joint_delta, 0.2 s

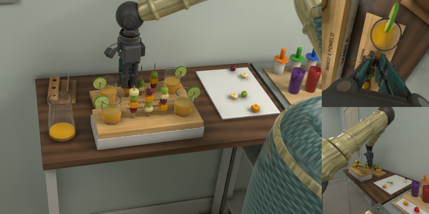R joints 126 14 48 90 -51 -64 -19, 782 20 84, 0 0 -100, 96 -29 0, 15. Torso joints 539. Base. Camera -300 770 955, 62 -51 -59, -60 -80 7

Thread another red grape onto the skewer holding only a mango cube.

R494499495502496508501494 B500500500
